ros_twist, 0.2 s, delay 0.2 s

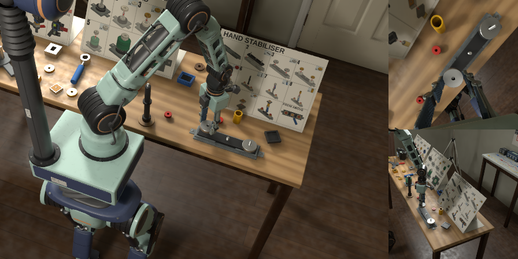R 380 -247 76, 0 0 -100, -61 -80 0, 54. Base. Camera -749 -426 1425, 62 13 -77, 32 -94 11

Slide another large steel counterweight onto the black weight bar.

twist: {linear: {x: -0.003, y: 0.000, z: -0.075}, angular: {x: 0.00, y: 0.00, z: 0.00}}
gripper: {position: 0.044}
cmd_vel: {linear: {x: 0.000, y: 0.000}, angular: {z: 0.00}}
